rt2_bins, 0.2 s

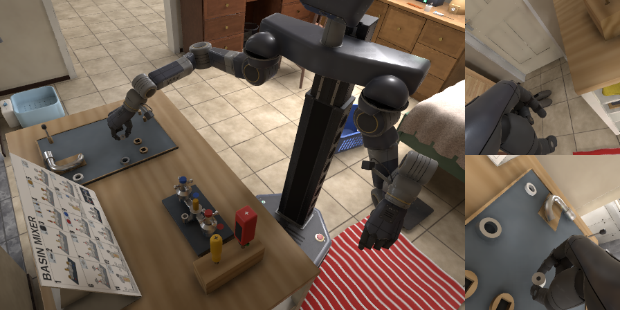R 464 -567 884, -7 -19 -98, 95 -32 0, 6, tips 15 33 124, 16 62 125, 7 45 63, -11 43 56, -22 42 51. L 345 349 956, 0 0 -100, -100 0 0, 18, tips 15 -24 125, 15 -69 125, 6 -44 74, -10 -40 66, -22 -39 59. Base. Camera 937 320 1693, -58 -43 -70, -62 78 4

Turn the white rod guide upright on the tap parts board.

0 128 127 128 156 118 127 255 128 128 128 128 128 128 128 128 128 128 128 128 128 128 128 128 128 128 128 128 128 209 128 128 128 128 128 128 128 128 128 128 128 128 128 128 128 128 128 128
